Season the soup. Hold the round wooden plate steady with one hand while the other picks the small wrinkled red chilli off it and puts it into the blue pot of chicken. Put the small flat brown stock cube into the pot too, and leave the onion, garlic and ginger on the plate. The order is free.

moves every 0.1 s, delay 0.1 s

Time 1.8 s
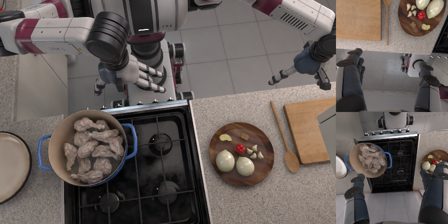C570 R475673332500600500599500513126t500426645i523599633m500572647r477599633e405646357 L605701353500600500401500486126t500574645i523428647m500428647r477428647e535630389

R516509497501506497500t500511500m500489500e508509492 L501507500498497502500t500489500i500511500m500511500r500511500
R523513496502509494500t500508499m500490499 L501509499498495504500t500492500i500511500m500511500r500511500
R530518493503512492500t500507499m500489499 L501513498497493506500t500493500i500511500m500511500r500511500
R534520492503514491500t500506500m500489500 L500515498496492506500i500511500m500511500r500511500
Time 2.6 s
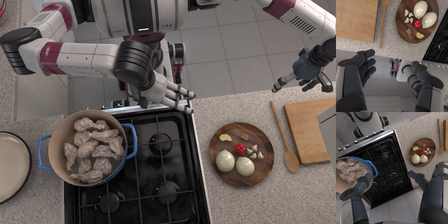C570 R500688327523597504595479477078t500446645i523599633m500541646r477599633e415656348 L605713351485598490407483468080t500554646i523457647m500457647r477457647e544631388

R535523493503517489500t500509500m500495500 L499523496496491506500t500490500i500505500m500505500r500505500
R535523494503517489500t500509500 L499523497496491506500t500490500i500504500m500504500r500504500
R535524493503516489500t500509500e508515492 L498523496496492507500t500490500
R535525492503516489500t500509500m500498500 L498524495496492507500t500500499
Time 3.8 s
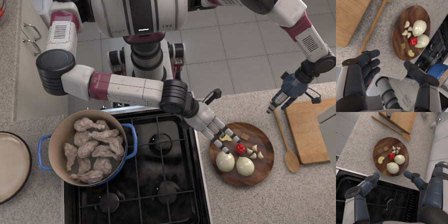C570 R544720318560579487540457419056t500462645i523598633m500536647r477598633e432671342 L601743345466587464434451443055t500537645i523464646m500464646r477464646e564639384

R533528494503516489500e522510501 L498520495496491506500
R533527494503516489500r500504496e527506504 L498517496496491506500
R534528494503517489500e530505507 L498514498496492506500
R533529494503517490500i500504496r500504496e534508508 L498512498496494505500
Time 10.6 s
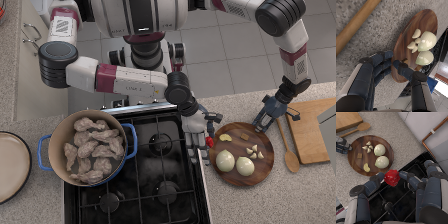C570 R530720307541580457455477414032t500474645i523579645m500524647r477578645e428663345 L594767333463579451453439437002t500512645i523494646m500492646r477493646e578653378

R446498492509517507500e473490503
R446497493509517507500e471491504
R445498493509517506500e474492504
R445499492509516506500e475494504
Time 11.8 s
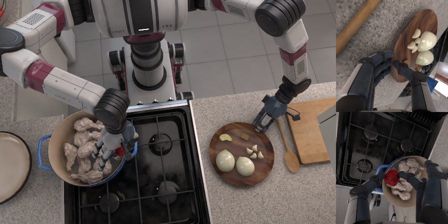C570 R461719299493597478411484456032t500474645i523579645m500524647r477578645e396658351 L594767333463579451453439437002t500512645i523494646m500492646r477493646e577653378

R448513492509517507500
R456525493508515506500
R469539495506512505500
R483549497504509504500t500507498i500499500m500489497r500499500e498521490
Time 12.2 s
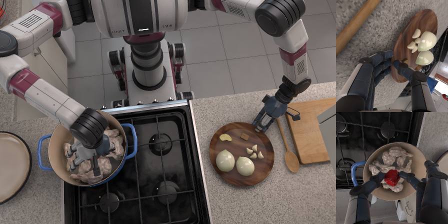C570 R443728296482598492405481474032t500474645i523579645m500524647r477578645e391662350 L594767333463579451453439437002t500512645i523494646m500492646r477493646e577653378

R494553498502505502500t500504499i500500499m500493498r500501500e501524488
R499550499501502501500t500503499i500503498m500494498r500503498e502523489
R500541500t500504499i500506497r500506497
R500530501t500505499m500492498
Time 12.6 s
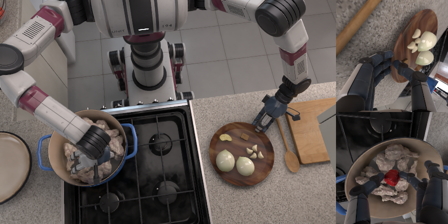C570 R441749296480598496405479478033t500473645i523580644m500524647r477580644e392671346 L594767333463579451453439437002t500512645i523494646m500492646r477493646e578653378

R500521501t500506498i500502499m500490497r500502499
R500513500t500503499i500499500m500495499r500499500
Rt500499500i500498501m500501500r500498501
Rt500498500m500502500r500498501
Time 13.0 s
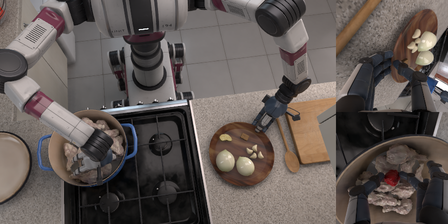C570 R441755296480598495405479478033t500473645i523582643m500524647r477582643e392674345 L594767333463579451453439437002t500512645i523494646m500492646r477493646e578653378

R500500500t500497500m500503500
Rt500496500m500504500
Rt500494500i500506497m500506500r500506497
Ri500512493r500514492
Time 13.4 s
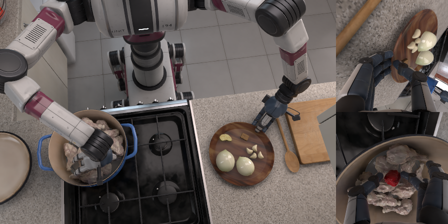C570 R441755296480598495405479478042t500469645i523582643m500529647r477581643e392674345 L594767333463579451453439437002t500512645i523494646m500492646r477493646e578653378

Ri500514492m500504500r500516490
Ri500513491r500514490
Ri500510492r500510492
Ri500507494r500507495
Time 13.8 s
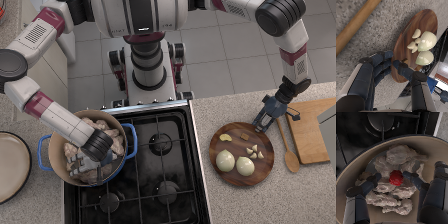C570 R441755296480598495405479478048t500466645i523596635m500532647r477597634e392674345 L594767333463579451453439437002t500512645i523494646m500492646r477493646e578653378

Ri500505496
hold
Ri500502499
Lt500492497i500502499r500503498
R500499500 Lt500494498m500504498r500502499
R500495500r500500499 L500499500t500498500i500501500m500501500r500501500
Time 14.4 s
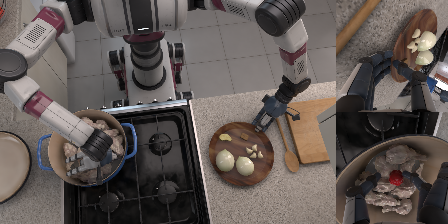C570 R441755296480598495405479478049t500466645i523603629m500532647r477602630e392674345 L594767333463579451453439437002t500512645i523494646m500492646r477493646e578653378

R500489500 L500498500t500501500i500499500m500499500r500499500
R500481500r500501499 L500497500t500502500i500498500m500498500r500498500
R500474500t500496500m500504500e499490504 L500497500t500503500i500497500m500497500r500496500
R500465500t500492500m500508500e499488505 L500497500t500505500i500496500m500496500r500496500
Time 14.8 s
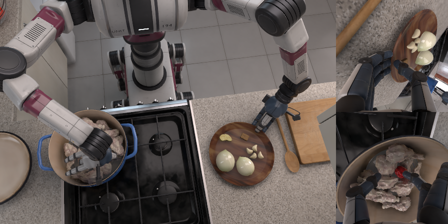C570 R441749296480598495405479478049t500466645i523603629m500533647r477603629e392670346 L594767333463579451453439437006t500513645i523492646m500490647r477491647e577653378

R498460501e497486507 L500497500t500511500i500487500m500487500r500487500
R492458504 L502494502t500509500m500489500
R485460509 L504489506501500499500t500501500i500495500m500497500r500496500
R477468515 L507480509505499496500t500506500i500492500m500494500r500493500
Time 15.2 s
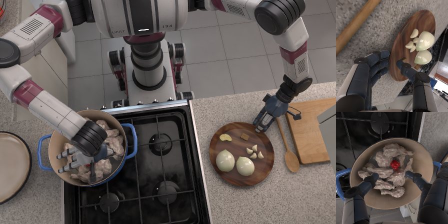C570 R439735297480598495405479478062t500460645i523603629m500539647r477603629e390665349 L594765334463579451453439437022t500521645i523483646m500481647r477482646e577652379

R470477518e470493519 L508472510510498493500t500513500i500486500m500488500r500487500
R467485518 L504465506513498491500m500487500
R470489517 L500463502515498490500e442486490
R479493513 L499470499515497490500i500496500
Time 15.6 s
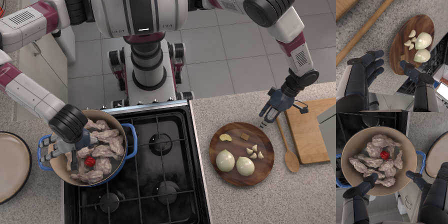C570 R426723304480598495405480478064t500458645i523603629m500540647r477603629e375661359 L597752337473589462449454428044t500531645i523469646m500470647r477470647e558642378

R487496508 L499480498513497491500
R494498504 L500490498508499495500
R498499502
hold
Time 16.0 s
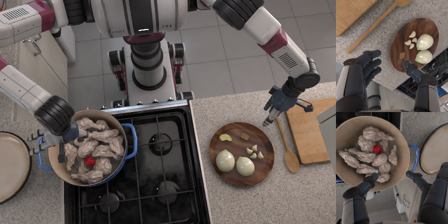C570 R421722308480598495405480478064t500458645i523603629m500540647r477603629e372661362 L597745337483596476447471420050t500535645i523467646m500467647r477467647e546643375

hold
hold
Lt500502500i500496501m500498500r500496501
L500500500t500512503i500482502m500488502r500483502
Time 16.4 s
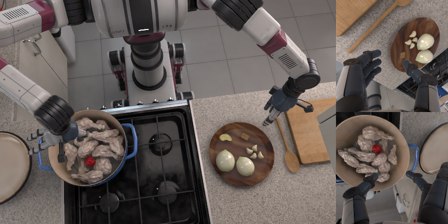C570 R421721308480598495405479478064t500458645i523603629m500540647r477603629e372661362 L597745337483596476447470421050t500535645i523467646m500467647r477467647e546643375

Lt500523503i500459499m500473502r500457498
Lt500533501i500446490m500464500r500442487
Lt500530498i500450483m500469497r500454486
Lt500522497i500473488m500481497r500472487
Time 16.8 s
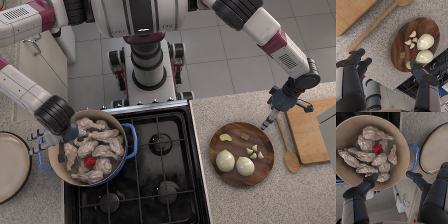C570 R421721308480598495405479478064t500458645i523603629m500540647r477603629e372661361 L597745337483596476447470421111t500562648i523416641m500434649r477414640e546643375

Li500486491m500492498r500484489
Lt500507498i500492494r500490492
Li500493494r500494495
R498500501 Lt500494499m500508500
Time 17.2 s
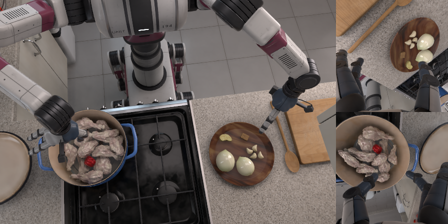C570 R421721308480598495405479478064t500458645i523603629m500540647r477603629e372661361 L597745337483596476447470421126t500574646i523400631m500426647r477399630e546643375

R494499503 L499501499501500500500t500489499m500512500
R489499506 L497501498502500499500m500511500
R484498509 L495501497502499498500t500491499m500511499
R478498513 L494501496503499498500t500493500i500499500m500511500
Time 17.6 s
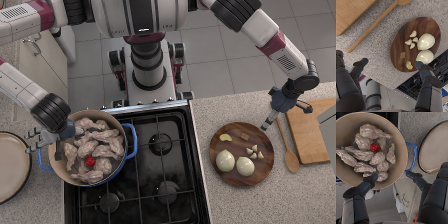C570 R417721310480598495405479478064t500458645i523603629m500540647r477603629e368661364 L596745337484596478447473420107t500563645i523398629m500439647r477397629e544644374

R473497516 L493502495504500498500t500493500m500511500
R470497518e473512520 L493502494504500497500t500493500m500512500
R469497519 L491502493503499497500t500493500m500512500
R468497519 L490503493503499498500t500493500m500512500
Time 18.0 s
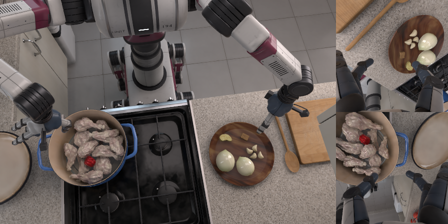C570 R405720317480598495405480478064t500458645i523603629m500540647r477603629e357665373 L593746334488598483447479418085t500556645i523397629m500453647r477398629e539646372

R468496519 L489504492504499498500t500492500m500511500
R469496519 L489505491504499497500t500492500m500505500
R468497519 L487506490503499497500t500491500m500505500e489505497
R468497519 L487506491503500498500t500491500m500502500e495500500
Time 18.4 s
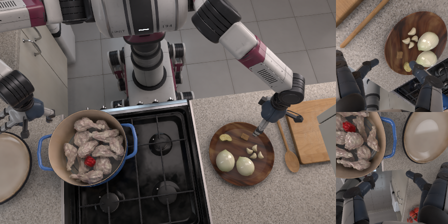C570 R391718325480598495405480478064t500458645i523603629m500540647r477603629e347672384 L588748331492599488447486416069t500548645i523397629m500462647r477398629e533649370

R469497519 L488506491503500498500t500491500m500502500e498499501
R472497517 L489506492504499497500t500502500m500502500e497500500
R476498514 L490506493504499498500t500498500i500502501m500508499r500502502e496502499
R481498511 L491505493503499498500i500501500m500501500r500499500e495505497
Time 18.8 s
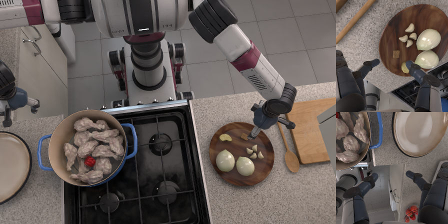C570 R379717333481598495405480478064t500458645i523603629m500540647r477603629e340681393 L583751327495600493448492415061t500544645i523398629m500465647r477398629e532649370

R487498508 L493505494503500498500t500495499i500501501m500504499r500501501e494505497
R493499504 L494504495503500497500t500498499i500498499m500496500r500499499e495505497
R497500502 L495503496503499497500m500499500e496503498
L496503497503499498500t500497500m500497500e499502499
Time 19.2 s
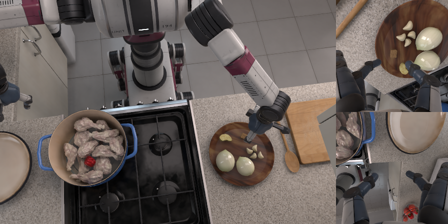C570 R376717335480598495405480478064t500458645i523603629m500540647r477603629e338684396 L581752325499600498448498415057t500540645i523397629m500466646r477399631e529651369

L497502497e501500500
L498501498501500500500m500498500e501500500
Le502498501
R500500500
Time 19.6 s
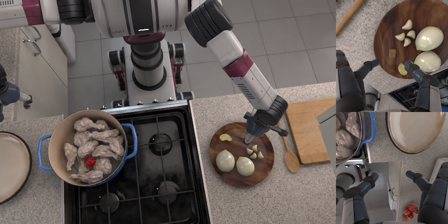C570 R376717335480598495405479478064t500458645i523603629m500540647r477603629e338684396 L580753324500600500448500414056t500538645i523398630m500464646r477399631e530651368

hold
hold
hold
L500507501t500492500m500508500r500498498e504501499
L500516500500499500500t500498500m500503500e511501498
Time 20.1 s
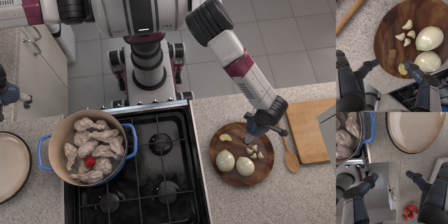C570 R376717335480598495405479478064t500458645i523603629m500540647r477603629e338684396 L580753324500600500448500414056t500538645i523398630m500464646r477399631e530651369

L500524500500498500500t500494499i500501501m500509499r500501500e511506495
L500527500500498500500t500495500i500499499m500505500r500498498e508511492
L499523500500498500500e504512492
L500515499t500496501m500503501e502508495
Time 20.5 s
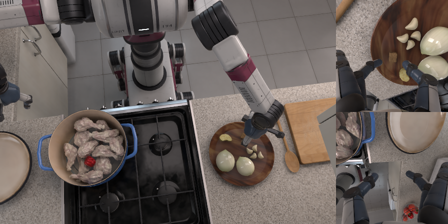C570 R376717335480598495405479478064t500458645i523603629m500540647r477603629e338684396 L580763325499600500450500413042t500532645i523399630m500472646r477402633e534655366

L500511500t500499500m500502500e503505497
L500509500t500495499i500501500m500508498r500499499
L500506500t500498500i500499499m500502500r500497497
Lt500495499i500500499m500506499r500498499
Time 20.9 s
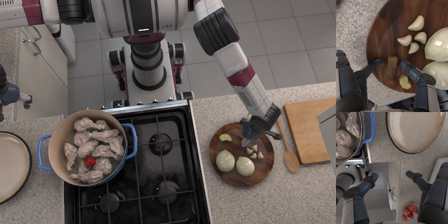C570 R376717335480598495405479478064t500458645i523603629m500540647r477603629e338684396 L580767324499600500451500413037t500529645i523399631m500475646r477400632e535656365

L500502501t500499500i500496496m500497501r500496496
Lt500496501m500502501
Lt500496500m500503501
hold
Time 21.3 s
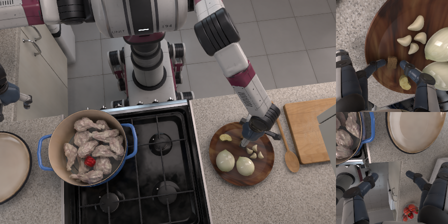C570 R376717335480598495405479478064t500458645i523603629m500540647r477603629e338684396 L579767324499600499451499413032t500528645i523402633m500478646r477399630e536656365

Lt500495500m500504500
Lt500495500m500505500
Lt500495500
Lt500495500m500505500
